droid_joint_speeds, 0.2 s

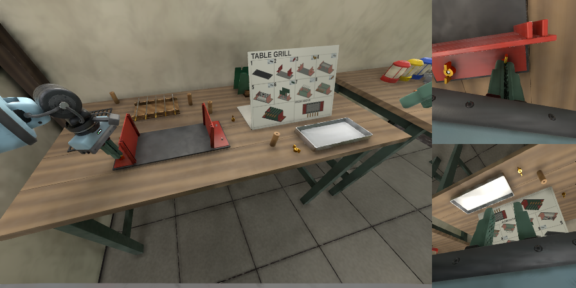R joints 147 74 -76 116 98 -102 41, 456 -376 287, 41 3 -91, -4 100 1, 30. L joints 124 62 -94 99 -84 81 -60, 531 340 40, 4 -15 -99, -99 11 -5, 3. Torso joints 343. Base. Head 0 47. Camera 216 0 424, 69 0 -73, 0 -100 0

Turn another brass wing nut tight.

[-0.40, -0.32, -0.27, -0.30, -0.05, 0.16, -0.22, 0.73, 0.39, 0.10, -0.04, 0.21, 0.08, 0.21, 0.14, 0.85, 0.001, 0.000, 0.000, 0.00, 0.00, 0.00]
